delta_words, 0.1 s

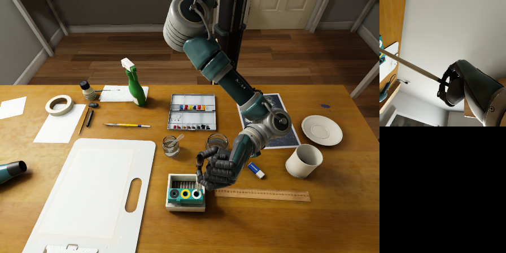R -3 423 195, -100 4 -1, 1 -4 -100, 0, tips 18 35 105, 19 55 107, 6 45 63, -11 43 56, -22 42 51. Base. Camera 685, -2 80 60, 100 3 0

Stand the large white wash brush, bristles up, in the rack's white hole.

R left 4 down 2 tipnear 1t503518490i504482487m500500501r500500500l500500500 B500500500
